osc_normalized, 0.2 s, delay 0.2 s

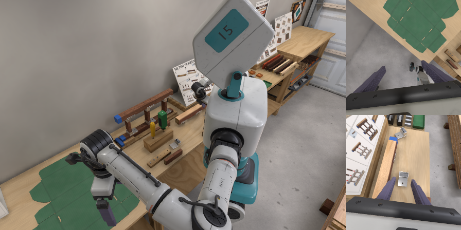R 213 -482 89, -24 -44 -87, -88 48 0, 55. L 346 455 383, 0 0 -100, 33 -94 0, 128. Base. Camera 63 718 1020, 25 -72 -64, -95 -32 -1

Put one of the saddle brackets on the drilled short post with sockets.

[-0.042, -0.070, -0.142, 0.000, 0.000, 0.000, 0.14, 0.000, 0.000, 0.000, 0.000, 0.000, 0.000, -1.00, 0.000, 0.000, 0.000]
